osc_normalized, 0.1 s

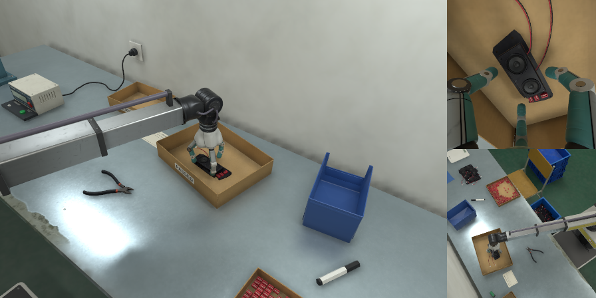R 866 -289 787, 1 0 -100, 39 -92 1, 91, tips 0 -53 146, 46 27 147, -47 27 147. Camera 175 -826 1546, 64 44 -62, 59 -81 3

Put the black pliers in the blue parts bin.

[0.000, 0.000, 0.067, 0.000, 0.000, 0.000, -0.27, 0.000, 0.000, 0.000, 0.000, 0.000, 0.000, 0.000, 0.000, 0.000]
